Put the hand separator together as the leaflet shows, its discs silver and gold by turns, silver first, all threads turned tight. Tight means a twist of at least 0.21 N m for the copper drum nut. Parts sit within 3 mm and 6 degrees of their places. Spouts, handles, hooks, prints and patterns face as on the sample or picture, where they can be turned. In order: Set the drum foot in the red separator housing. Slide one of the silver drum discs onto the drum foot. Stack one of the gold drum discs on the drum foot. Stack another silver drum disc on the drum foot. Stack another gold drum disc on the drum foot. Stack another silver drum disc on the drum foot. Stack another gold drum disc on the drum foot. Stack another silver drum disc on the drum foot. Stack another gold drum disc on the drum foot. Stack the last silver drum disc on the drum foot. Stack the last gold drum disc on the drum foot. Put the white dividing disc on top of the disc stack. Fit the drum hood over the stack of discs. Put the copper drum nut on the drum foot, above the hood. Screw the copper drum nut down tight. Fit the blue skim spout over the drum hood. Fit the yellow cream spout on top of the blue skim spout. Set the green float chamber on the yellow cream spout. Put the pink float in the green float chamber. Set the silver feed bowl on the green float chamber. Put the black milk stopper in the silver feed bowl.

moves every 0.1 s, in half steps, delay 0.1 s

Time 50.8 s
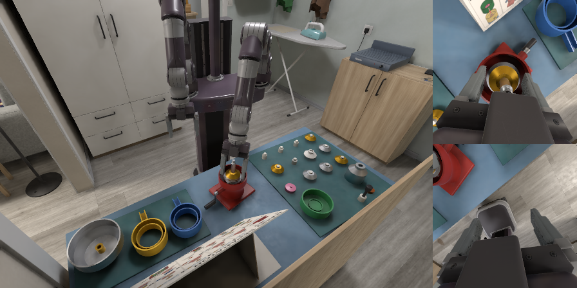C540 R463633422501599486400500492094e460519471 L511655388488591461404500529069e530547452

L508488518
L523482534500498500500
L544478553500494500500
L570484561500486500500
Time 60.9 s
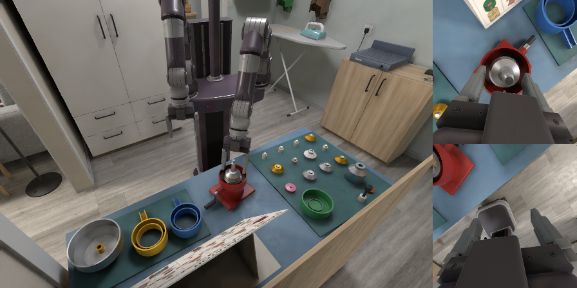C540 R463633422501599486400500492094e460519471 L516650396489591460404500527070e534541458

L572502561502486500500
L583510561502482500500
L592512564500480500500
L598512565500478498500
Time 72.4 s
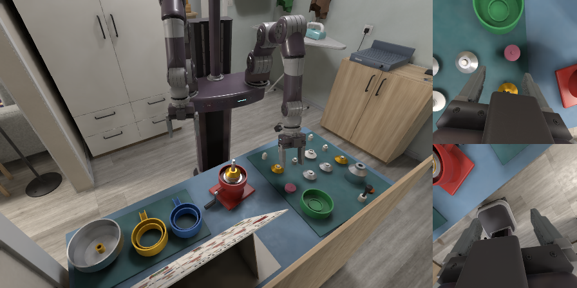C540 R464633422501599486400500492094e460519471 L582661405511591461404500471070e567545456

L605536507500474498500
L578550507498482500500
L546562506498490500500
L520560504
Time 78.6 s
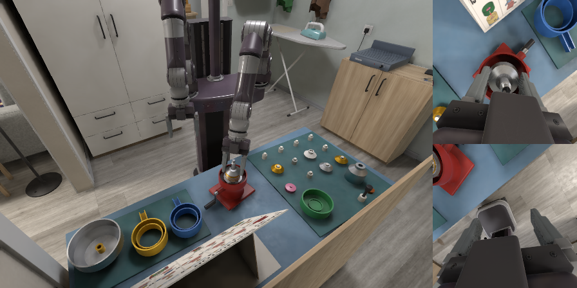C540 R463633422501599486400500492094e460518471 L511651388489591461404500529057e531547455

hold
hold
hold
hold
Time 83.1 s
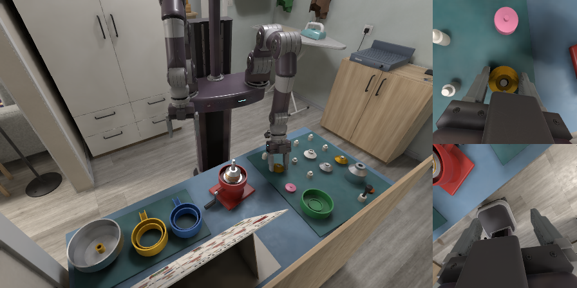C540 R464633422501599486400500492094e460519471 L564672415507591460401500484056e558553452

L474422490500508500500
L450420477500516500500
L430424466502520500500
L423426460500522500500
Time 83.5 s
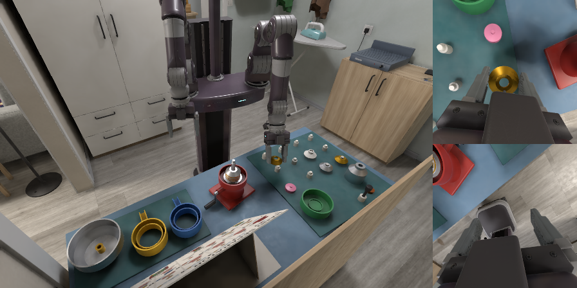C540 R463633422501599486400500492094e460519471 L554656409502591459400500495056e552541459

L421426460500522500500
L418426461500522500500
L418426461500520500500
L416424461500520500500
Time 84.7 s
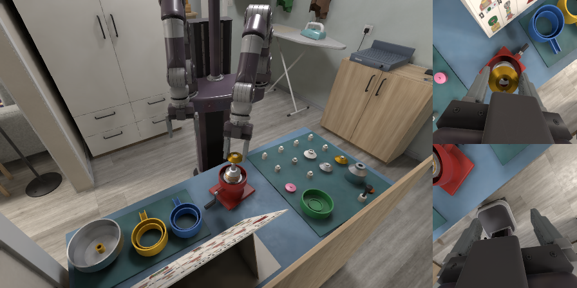C540 R463633422501599486400500492094e460519471 L511635387489591461404500528056e533536461

L498500502
hold
hold
L502512502
L501528504
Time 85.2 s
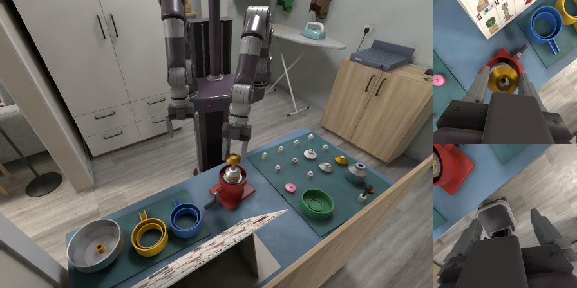C540 R463633422501599486400500492094e460519471 L511635387488591460404500528056e533537460

L501550504
L502566502
L502558502
L502540502500500500500
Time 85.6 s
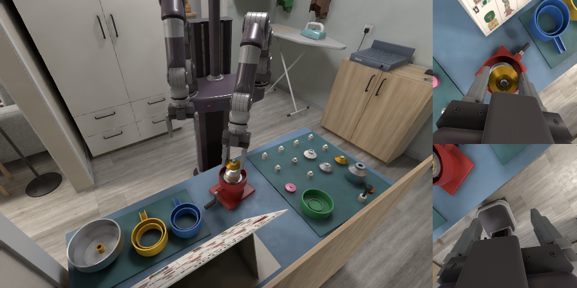C540 R463633422501599486400500492094e460519471 L511647387488591461404500528056e531544455

L502518502
hold
hold
hold
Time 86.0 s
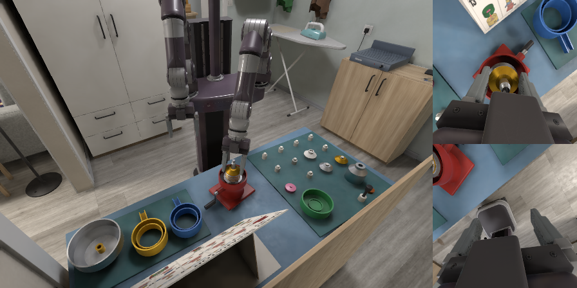C540 R463633422501599486400500492094e460519471 L511650387489591461404500528056e531545454

hold
hold
L501500504
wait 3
L501500504500500500514
hold
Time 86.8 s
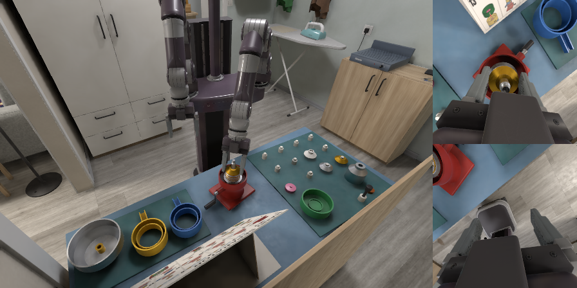C540 R463633422501599486400500492094e460519471 L511650388489591461404500528070e531545454

L502498502
hold
L503494507
L507488516
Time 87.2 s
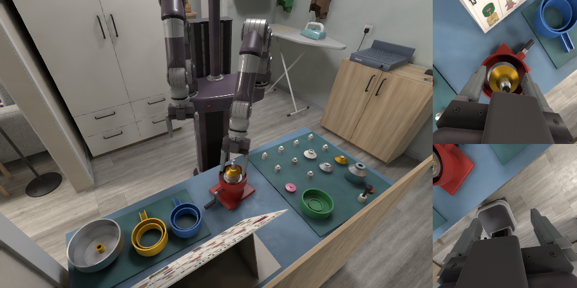C540 R463633422501599486400500492094e460519471 L512650388489591461404500528070e531545455

L518482531500498500500
L539480548500494500500
L564486555500490500500
L587500552500484500500
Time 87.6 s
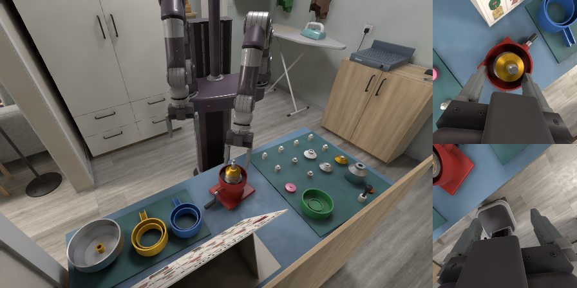C540 R463633422501599486400500492094e460519471 L521647397490591460403500524070e535539460

Re500500502 L600512547502478500500e543480508
L607518544502476500500e545488502
Re500500502 L611520543500474500500e550490497
L614520542500472498500
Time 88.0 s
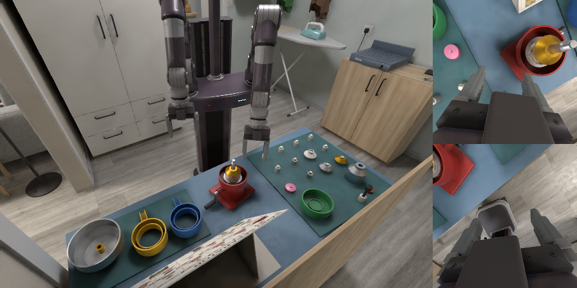C540 R463633422501599486400500492094e460519471 L539650405496591459400499509070e544536461

L616518538500470498500
L617520534500468498500
L618520532500468500500
L617520528500468500500
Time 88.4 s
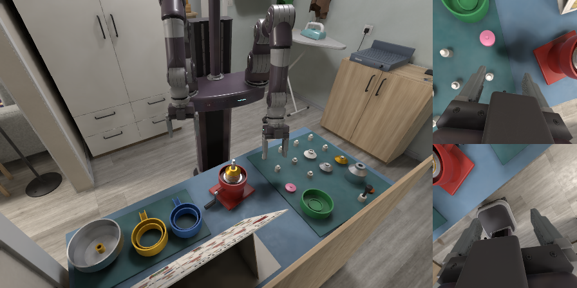C540 R463633422501599486400500492094e460519471 L562654412505591460401499487070e556537461

L618520524500466498500
L619520518500466498500
L618518514500468498500
L618518512500470498500
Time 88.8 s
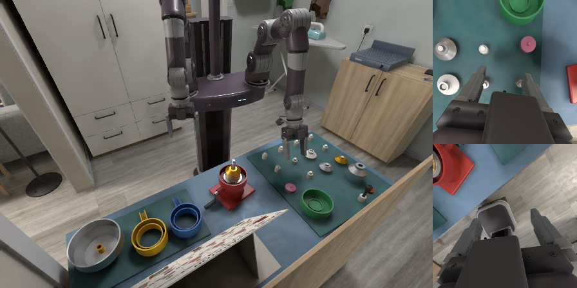C540 R464633422501599486400500492094e460519471 L588659416514592462407499463070e569540461

L617518508500470498500
L618518506500472498500
L615522507500474498500
L609528508498476498500
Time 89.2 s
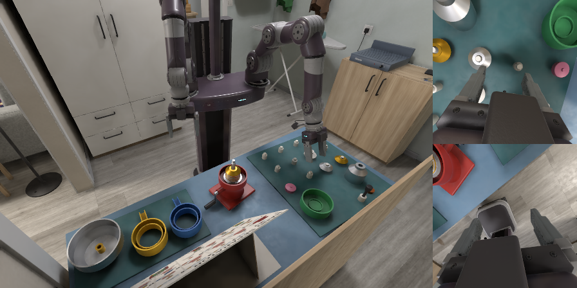C540 R464633422501599486400500492094e460519471 L608663417521592466415500448070e581546461

L589540507498480498500
L554556506
L524560503
L508548502498498500500
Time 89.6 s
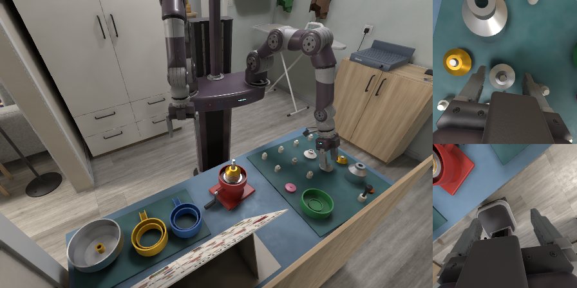C540 R464633422501599486400500492094e460519471 L621675417524591467420500441070e590557459

L502530502
L500512502
L500502502500500498500
hold
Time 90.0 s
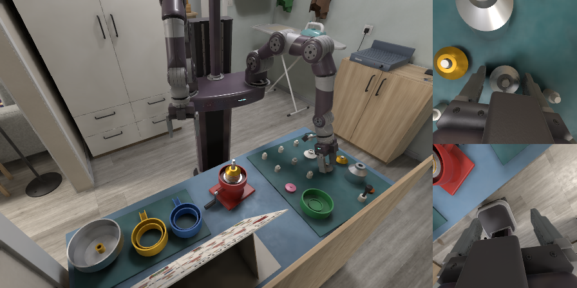C540 R464633422501599486400500492094e460519471 L621678418525591467420500440070e591561458

hold
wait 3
L498496500
hold
hold
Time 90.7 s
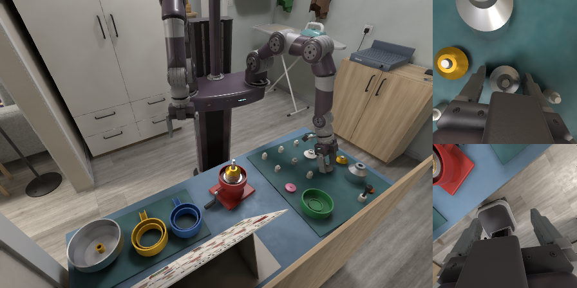C540 R464633422501599486400500492094e460519471 L621677418525591467420500440070e590560458

hold
L498498502500500500483
hold
hold
hold
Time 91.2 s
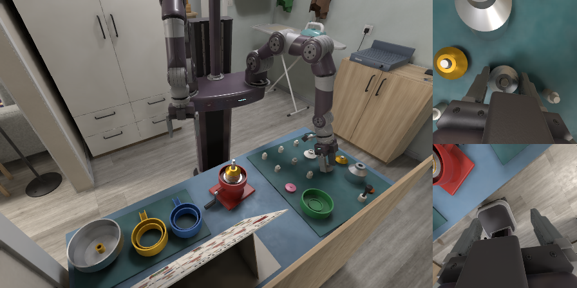C540 R464633422501599486400500492094e460519471 L621677417525591468420500440056e590560458

L500492502
L500480502
L492458498500502500500
L477434495500506500500
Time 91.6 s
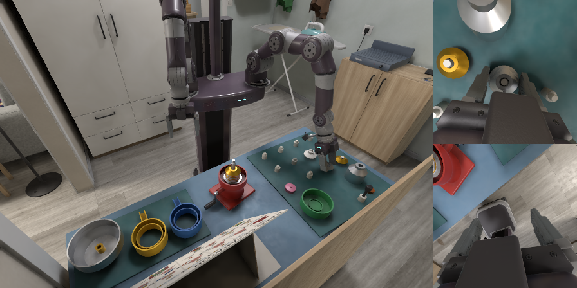C540 R464633422501599486400500492094e460519471 L620672417524591467419500441056e589557459

L451426489500510500500
L420434480500518500500
L398444471500526500500
L388450469502528502500
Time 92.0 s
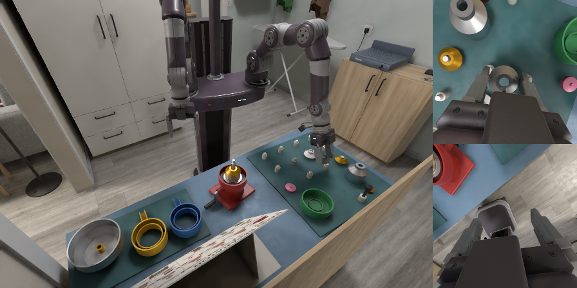C540 R464633422501599486400500492094e460519471 L604659413520591464412501453056e579545461

L384450468502528502500
L384450468500530502500
L382450470500530502500
L382448470500530500500e435470516
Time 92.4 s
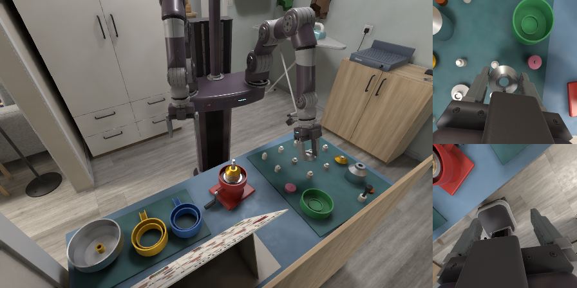C540 R464633422501599486400500492094e460519471 L584650407513591461405500469056e566537462

Re499498494 L382448468500530500500e436478523
L380450469500530500500e440480520
L380450469500528500500e444478514
L381450472500528502500e449480509
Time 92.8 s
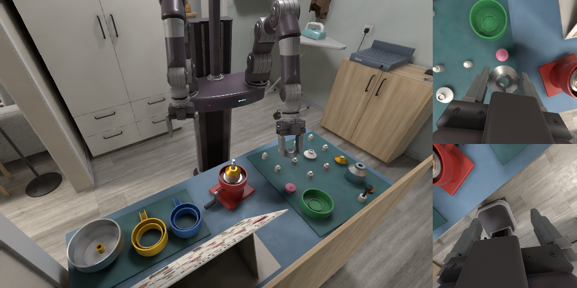C540 R463633422501599486400500492094e460518470 L559639400505591459400501491056e554532467

L381454472500530502500e454486506
L379462471500530502500e455494500
L379476471500528502500e455504492
Re500500502 L377486471500528502500e452510483
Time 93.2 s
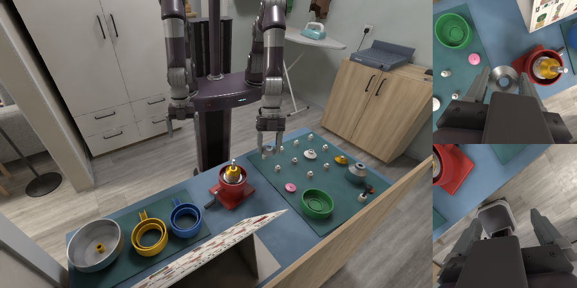C540 R463633422501599486400500492094e460518470 L535632394496591459401501511056e544530467

L382498470500528502500
L389508473500524502500
L406514479500520502500
L434512485500514502500
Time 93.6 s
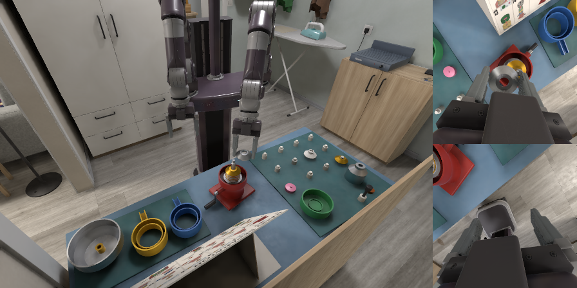C540 R463633422501599486400500492094e460518470 L516634389490591461403501525056e535535462

L463508492500508502500
hold
L498500502
hold
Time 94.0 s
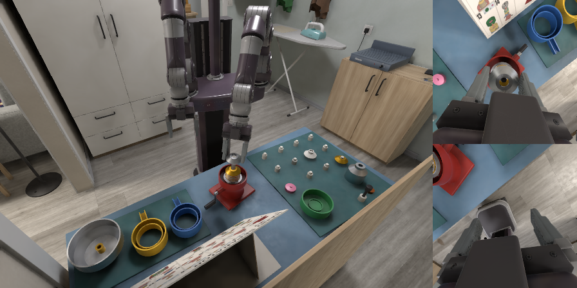C540 R463633422501599486400500492094e460518470 L511635387488591461404500528056e533537460

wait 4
L501498504
hold
hold
hold
L500510502
L500524502
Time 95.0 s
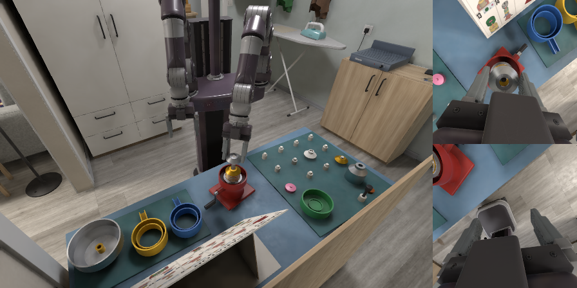C540 R463633422501599486400500492094e460518470 L511636388488591461404500528056e533537460

L500546502
L500560502
L502554502
L502538502
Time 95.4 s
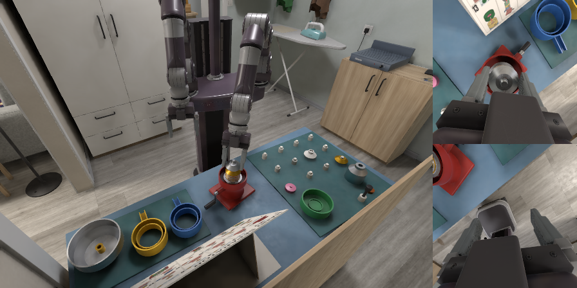C540 R463633422501599486400500492094e460518470 L511647388488591461404500528056e532543456

L502516502
hold
hold
hold
L502498502500500500513
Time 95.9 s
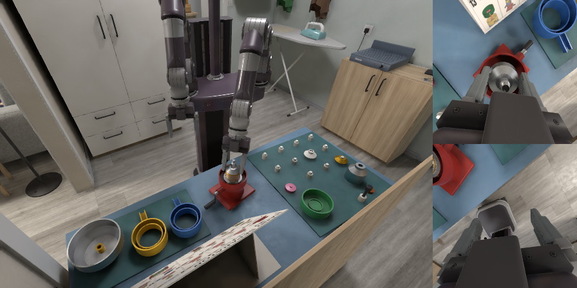C540 R463633422501599486400500492094e460518470 L511649388488591461404500528056e531545455

hold
hold
L500498502
L501496504
L504492511
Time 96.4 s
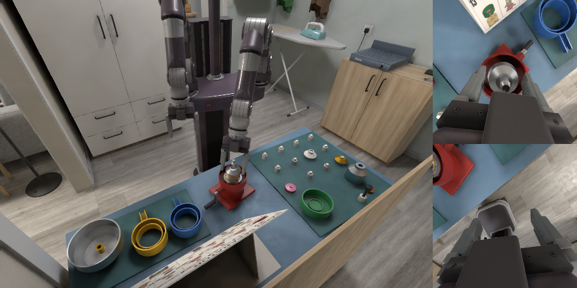C540 R463633422501599486400500492094e460518470 L511649388488591461404500528069e531544455

L511486523
L532480542500496500500
L553480557500492500500
L577492558500486500500
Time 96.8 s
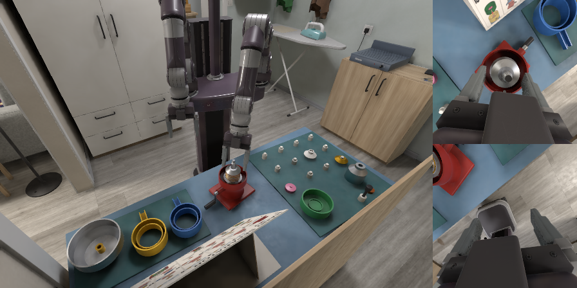C540 R463633422501599486400500492094e460518470 L517646395489591460403500526069e535539460

L597506552500480500500
L607516546500476500500
L609518545500474498500
L611518545502474498500
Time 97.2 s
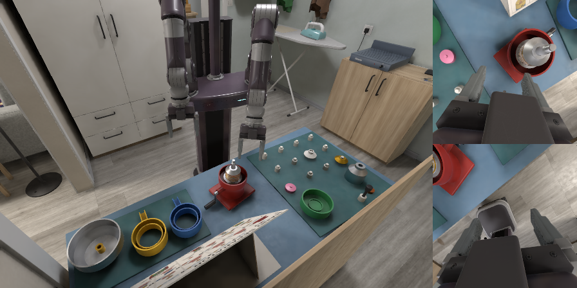C540 R463633422501599486400500492094e460518470 L534647404494591459401500513069e543535464

L615516546500472498500
L615518546500470500500
L618518543500468500500
L616518540500466498500
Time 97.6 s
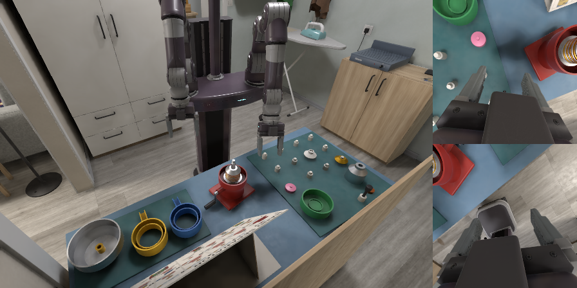C540 R463633422501599486400500492094e460518470 L556651413502591459400499493069e554535465

L616516538500466498500
L617516534500466498500
L618516532500466498500
L617516528500466498500
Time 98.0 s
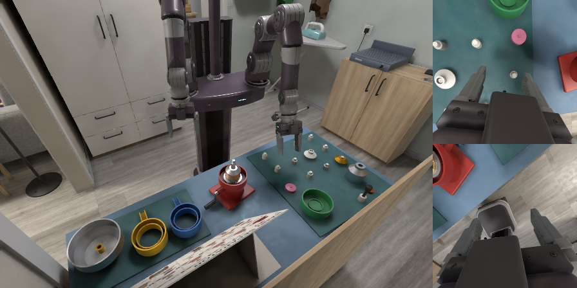C540 R463633422501599486400500492094e460518470 L579655420512591461405499470069e566537467

L617516526500466498500
L618516520500468498500
L618516520500470498500
L619516518500470498500
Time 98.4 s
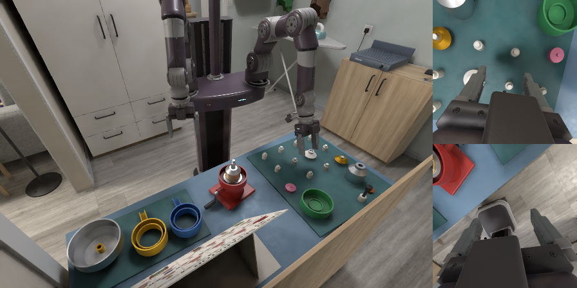C540 R464633422501599486400500492094e460518470 L602658424520591465414500449069e578542467

L619516518500472498500
L617516518500474498500
L615516519500476500500
L611522518498478500500
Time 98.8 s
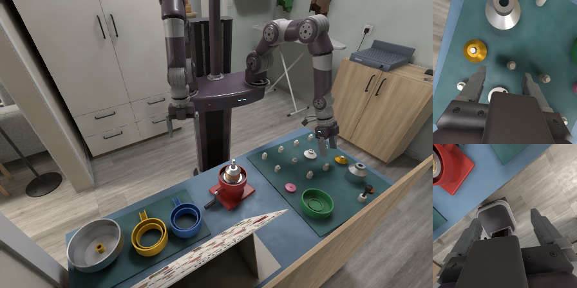C540 R464633422501599486400500492094e460518470 L628662427527592471426500432069e590548469

L600534518498482498500
L571550514498488498500
L537562510
L513554507500496500500
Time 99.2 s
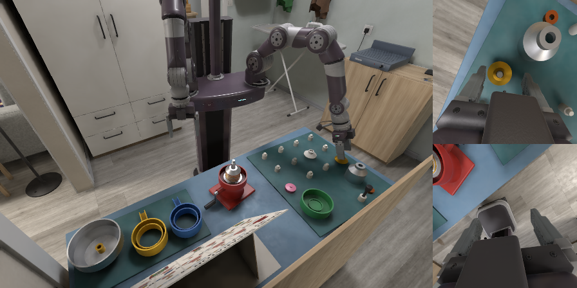C540 R464633422501599486400500492094e460518470 L642670429530591473433500426069e599559468

L503538505
L502518502
hold
hold
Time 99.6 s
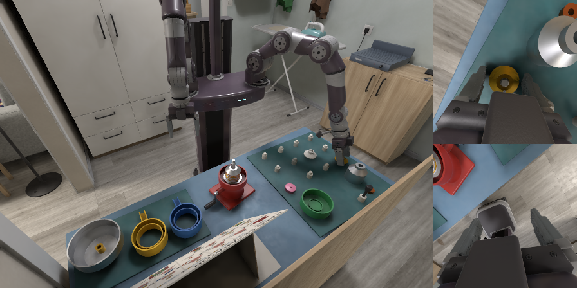C540 R464633422501599486400500492094e460518470 L643678429530592473434500425069e601564467

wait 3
L498498502
L496498501
hold
hold
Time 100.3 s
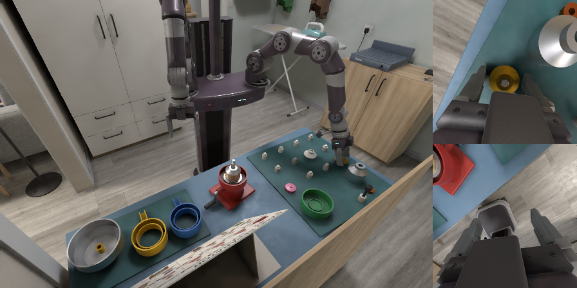C540 R464633422501599486400500492094e460518470 L643678429530591473434500425069e601564467

hold
L500498502500500498483
hold
hold
L498498500500500500500
